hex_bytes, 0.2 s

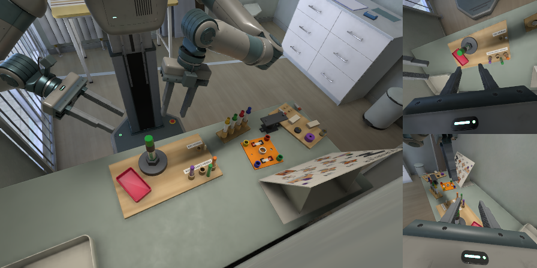R -212 508 415, 87 45 -20, -23 2 -97, 55. L -45 512 464, -24 95 -18, 92 28 25, 52. Base. Camera 847, 7 80 60, 100 -8 0

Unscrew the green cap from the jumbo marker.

5FE77E8F880D83D7E391C83A6DF9E370E8DCC53983800800800
